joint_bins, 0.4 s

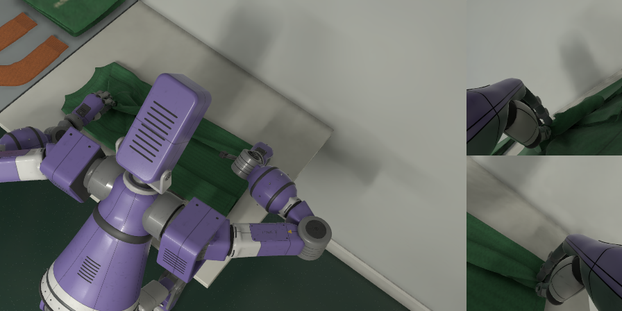R joints 114 57 -92 132 -143 77 -98, 502 -154 827, 10 0 -100, 100 0 10, 4, tips 16 39 123, 21 57 125, 4 59 125, -12 58 122. L joints 137 131 -140 139 -78 -20 133, 379 351 847, 74 -4 -67, -67 4 -74, 0, tips 13 -42 122, 22 -56 125, 4 -58 125, -12 -55 122. Torso joints 306. Base. Camera -432 -456 2507, 47 19 -86, 55 -83 11

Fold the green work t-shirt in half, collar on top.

133 125 131 119 147 127 119 56 128 124 128 128 133 129 128 132 128 128 132 128 125 129 132 130 132 129 126 53 128 133 128 128 123 128 128 123 128 128 122 128 128 128 128 128
